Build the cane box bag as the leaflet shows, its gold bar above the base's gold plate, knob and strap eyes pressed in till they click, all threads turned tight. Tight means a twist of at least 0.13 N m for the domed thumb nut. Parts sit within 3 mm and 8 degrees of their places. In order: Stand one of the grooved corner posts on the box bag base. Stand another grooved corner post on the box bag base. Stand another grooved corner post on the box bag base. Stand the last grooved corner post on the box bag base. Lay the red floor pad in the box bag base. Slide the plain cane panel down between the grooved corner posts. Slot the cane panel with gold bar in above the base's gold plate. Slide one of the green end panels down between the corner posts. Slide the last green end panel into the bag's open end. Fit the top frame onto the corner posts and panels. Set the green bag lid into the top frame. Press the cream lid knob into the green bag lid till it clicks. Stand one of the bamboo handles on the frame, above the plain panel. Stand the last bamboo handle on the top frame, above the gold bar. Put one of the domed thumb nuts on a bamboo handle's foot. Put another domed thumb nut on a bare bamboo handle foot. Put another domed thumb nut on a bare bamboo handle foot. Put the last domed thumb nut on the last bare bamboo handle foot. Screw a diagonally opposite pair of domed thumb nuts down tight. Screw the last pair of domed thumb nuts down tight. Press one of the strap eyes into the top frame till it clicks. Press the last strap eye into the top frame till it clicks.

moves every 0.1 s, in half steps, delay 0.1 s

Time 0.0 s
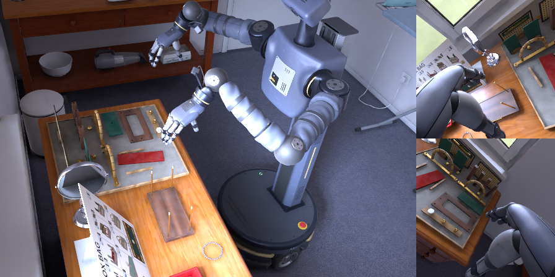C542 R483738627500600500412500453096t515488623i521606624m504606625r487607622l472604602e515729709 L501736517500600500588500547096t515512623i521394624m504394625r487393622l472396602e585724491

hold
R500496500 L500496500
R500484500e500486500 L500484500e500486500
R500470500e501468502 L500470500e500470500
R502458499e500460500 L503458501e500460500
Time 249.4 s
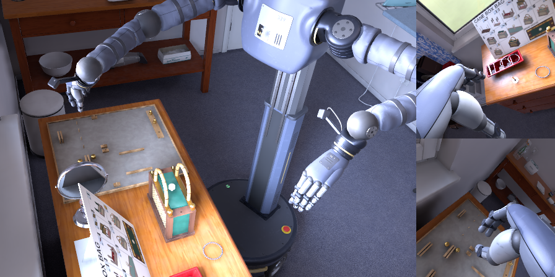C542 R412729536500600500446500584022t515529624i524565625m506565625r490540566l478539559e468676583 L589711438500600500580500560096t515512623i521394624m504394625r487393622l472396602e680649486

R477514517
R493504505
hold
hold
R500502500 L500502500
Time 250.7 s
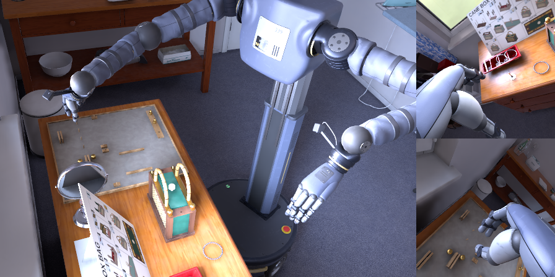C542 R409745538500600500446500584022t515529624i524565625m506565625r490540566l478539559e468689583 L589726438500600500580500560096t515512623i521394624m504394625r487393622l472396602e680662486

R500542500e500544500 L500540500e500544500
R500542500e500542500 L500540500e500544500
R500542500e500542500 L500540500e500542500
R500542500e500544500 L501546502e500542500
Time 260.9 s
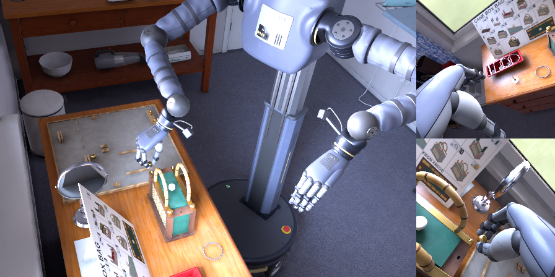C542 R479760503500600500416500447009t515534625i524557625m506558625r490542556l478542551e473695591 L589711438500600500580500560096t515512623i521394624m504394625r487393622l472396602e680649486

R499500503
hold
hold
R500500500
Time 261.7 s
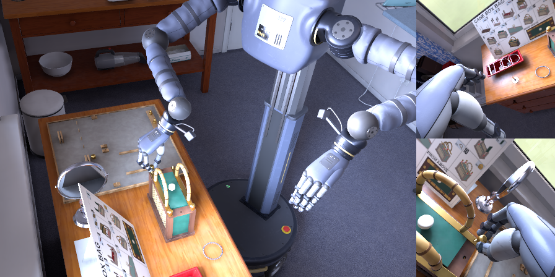C542 R480762502500600500416500446009t515534625i524557625m506558625r490542556l478542551e474696590 L589711438500600500580500560096t515512623i521394624m504394625r487393622l472396602e680649486

R503504497
hold
R500502500
R500504500
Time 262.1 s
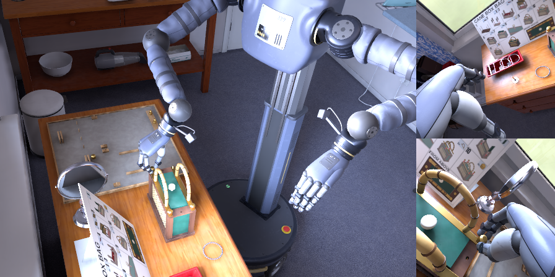C542 R480763501500600500416500446009t514534625i524557625m506558625r490542556l478542551e475696590 L589711438500600500580500560096t515512623i521394624m504394625r487393622l472396602e680649486

R500504500
R500504500
R501506502t502511497m500494498
R501506502
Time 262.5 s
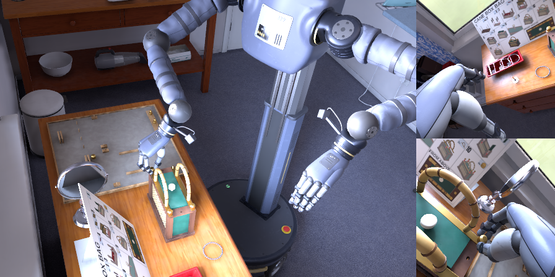C542 R480764501500600500416500446009t514534625i524557625m506558625r490542556l478542551e475697590 L589711438500600500580500560096t515512623i521394624m504394625r487393622l472396602e680649486

R500504500
hold
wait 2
Lr500502500
Li501500500m501500500r500520501l501508504
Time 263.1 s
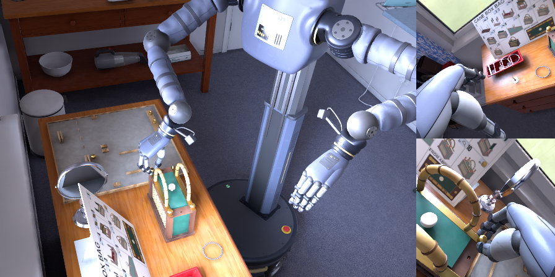C542 R480765501500600500416500446009t514534625i524557625m506558626r490542556l478542551e475697590 L589711438500600500580500560096t515512623i521394624m504394625r488394622l472396602e680649486

Li502500500r501552487l503537506
Li502500500m502500500r502561457l507561486
Lr502539448l506551460
Lr502512463l504524457
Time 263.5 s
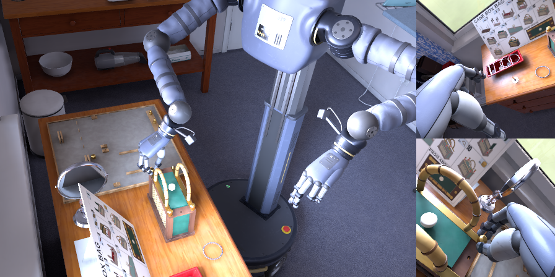C542 R480765501500600500416500446009t514534625i524557625m506558626r490542556l478542551e475697590 L589711438500600500580500560096t515512623i523394624m506394625r489460582l478458588e680649486

Lr501501489l500503476
Lr500500498l500500492
Rt501509498i499496499m500495498 L496500502t500496501i500507501m500504500r500500497l500499495
Rt500503499i500499499m500498499 L475504508500502500500t500488501i500515501m500512500
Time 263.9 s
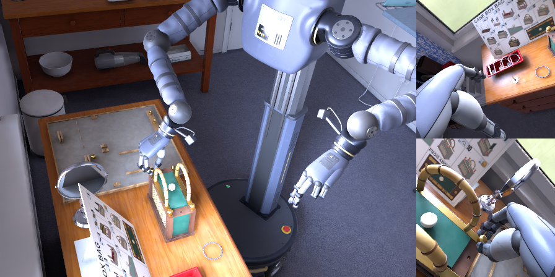C542 R480765501500600500416500446009t514534625i524557625m506558626r490542556l478542551e475697590 L589711439500600500580500560096t515511623i523397625m506395625r490460568l479461562e680649486

R500496500t500499500i500501500m500501500 L450506515500506500500i501514500m500512500
R500480500t500498500i500502500m500502500 L431508521500508500500t500487500i501511500m500512500
R496464502t500497500i500503500m500503500 L423510524500508500500t500488500i500512500m500512500
R477470517500504500500t500496500i500504500m500503500 L421514525500508500500t500487500i500513500m500512500
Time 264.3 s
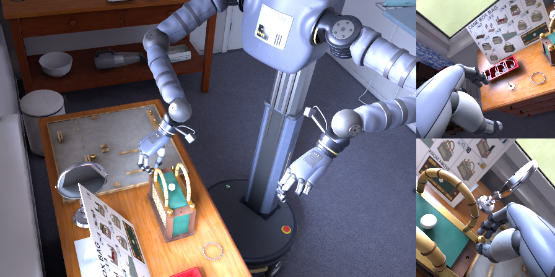C542 R480761501500600500416500446014t514531625i524559625m506561626r490542556l478542551e474696590 L575713443500600500583500556066t515495624i524415625m506411625r490460566l478461560e672658479

R452488536501512502500t501496500i500506500m500505500r500500503l501498502e478486531 L422518527500508500500t500487500i500512500m500512500
R432510551500524500500r500499504l501497503e481492536 L424524526500508500500t500489500i500512500m500512500
R422526557500532500500m500502499r500498507l500498505e488502538 L425532523498506501500t500490500i500511500m500512500
R419534559500540500500t500500499r500500504e494510533 L429540522498508501500t500491500i500505500m500512500
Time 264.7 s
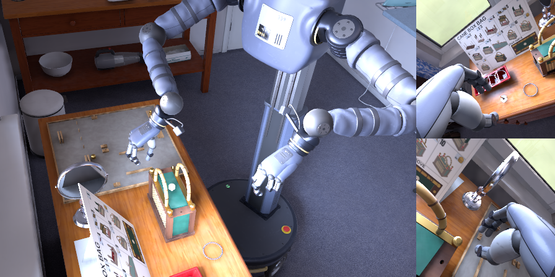C542 R467762511500600500408499460023t515528625i524565625m506566626r490541560l479539555e470694598 L558719448500600500586500551036t515480624i524431625m506427625r490460566l478461560e659670472

R420536558500544500500r500500503l500499503e498510527 L433544522500508500500t500491500i500504500m500505500e442540481
R421536555500546500500r500500502l501500502e502512519 L439548520500508500500t500497500m500504500
R424538556500548500500e505512511 L441554519500508500500t500497500
R423540555500550500500r500500502l500500501e507512506 L442558518500508500500t500496499i500503499m500504499r500499499l500500499
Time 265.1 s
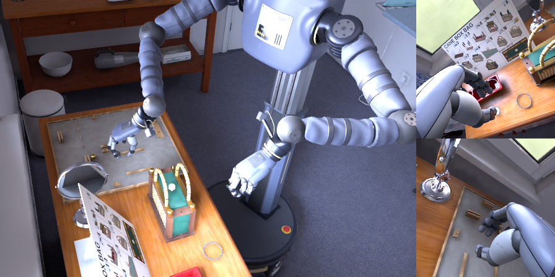C542 R449770524500600500400500494023t515528624i524565625m506566625r490541564l479539558e471697603 L544729452501600500589499546023t515473624i524435625m506435626r490460566l478461560e646679469

R422542557500548500500l500500501e508512499 L442558518498508501500t500498500i499500500m500501500r500499500
R423542555501546502500r500499501l500500501 L444558517498508501500i500499500
R425544554501544502500r500499501 L447558518501508502500
R427548553500540500500 L452550516501506502500
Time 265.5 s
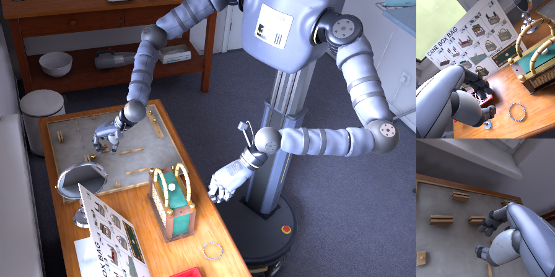C542 R432780536500600500404500529023t515528624i524565625m506566625r490540566l479539559e473700601 L532742456500600500592500540021t515471624i524435625m506436625r490459566l478461559e635688470

R432548549500534500500 L462540512498504501500
R447546538501522502500 L479522507
R465538526501510502500
R484522513
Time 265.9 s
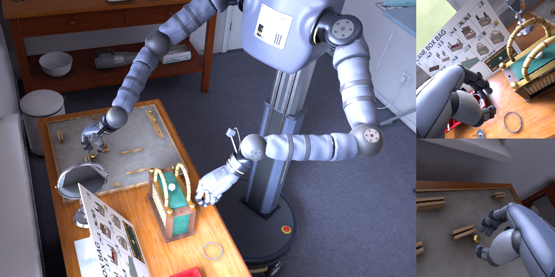C542 R420790544500600500411500546023t515528624i524565625m506566625r490540566l479539559e477702595 L527748458500600500592500539021t515471624i524435625m506436625r490459566l478461559e629692471

L503498501
hold
hold
R498512501500502500500
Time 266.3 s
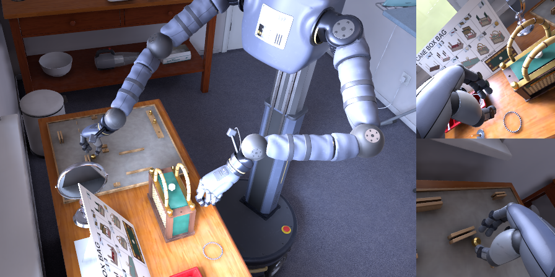C542 R420790545500600500411500546023t515528624i524565625m506566625r490540566l479539559e478702595 L527748458500600500592500539021t515471624i524435625m506436625r490459566l478461559e629692471

R501526502
R503528501
R500522500
R500512500
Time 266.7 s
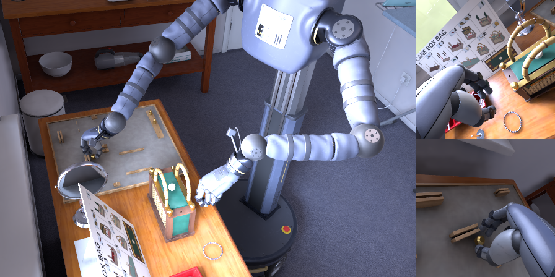C542 R420796545500600500412500547023t515528624i524565625m506566625r490540566l479539559e481704590 L527748458500600500592500539021t515471624i524435625m506436625r490459566l478461559e629692471

hold
R500500500
R500500500
hold
